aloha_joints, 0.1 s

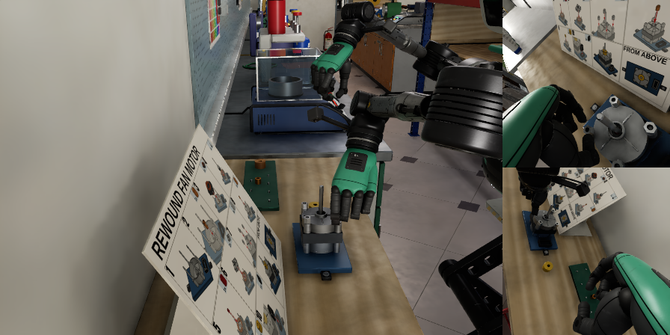R joints 146 90 -107 121 113 -79 -9, 402 -286 1092, -1 0 -100, 71 70 -1, 8, tips 17 30 107, 18 64 108, 6 43 74, -10 40 66, -21 39 59. L joints 119 15 -105 108 89 -106 161, 435 30 943, 8 -6 -99, -34 -94 3, 8, tips 17 -30 106, 18 -64 108, 6 -43 75, -10 -40 66, -22 -39 60. Torso joints 211. Base. Camera 573 762 1363, 3 -92 -39, -100 -2 -3
[2.080, 0.255, -1.841, 1.881, 1.546, -1.853, 2.804, 0.09, 0.017, -0.030, 0.106, 0.018, -0.064, 0.108, 0.006, -0.043, 0.075, -0.010, -0.040, 0.066, -0.022, -0.039, 0.060, 2.553, 1.573, -1.869, 2.114, 1.964, -1.380, -0.161, 0.08, 0.017, 0.030, 0.107, 0.018, 0.064, 0.108, 0.006, 0.043, 0.074, -0.010, 0.040, 0.066, -0.021, 0.039, 0.059, 0.211, 0.000, 0.000, 0.000]

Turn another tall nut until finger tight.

[2.110, 0.241, -1.875, 1.882, 1.568, -1.817, 2.810, 0.09, 0.017, -0.030, 0.106, 0.018, -0.063, 0.108, 0.007, -0.043, 0.074, -0.009, -0.040, 0.066, -0.021, -0.039, 0.060, 2.557, 1.572, -1.864, 2.111, 1.967, -1.385, -0.159, 0.08, 0.017, 0.030, 0.107, 0.018, 0.064, 0.108, 0.006, 0.043, 0.074, -0.010, 0.040, 0.066, -0.021, 0.039, 0.059, 0.209, 0.000, 0.000, 0.000]
